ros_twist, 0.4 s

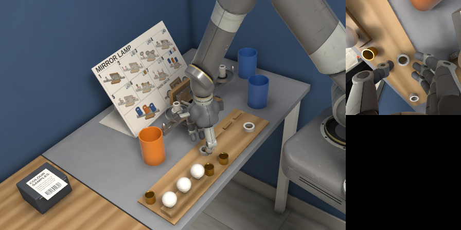R 465 132 60, 2 -1 -100, 90 -44 2, 49, tips 0 -37 176, 30 35 178, 0 35 178, -30 35 178. Base. Camera -240 796 948, 62 -48 -62, -66 -74 -9

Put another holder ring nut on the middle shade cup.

twist: {linear: {x: 0.002, y: 0.003, z: -0.058}, angular: {x: 0.00, y: -0.02, z: 0.00}}
gripper: {position: 0.048}
thumb: {thumb_x: 0.000, thumb_y: 0.000, thumb_z: 0.000}
index: {index_x: 0.000, index_y: 0.000, index_z: 0.000}
middle: {middle_x: 0.000, middle_y: 0.000, middle_z: 0.000}
ring: {ring_x: 0.000, ring_y: 0.000, ring_z: 0.000}
cmd_vel: {linear: {x: 0.000, y: 0.000}, angular: {z: 0.000}}
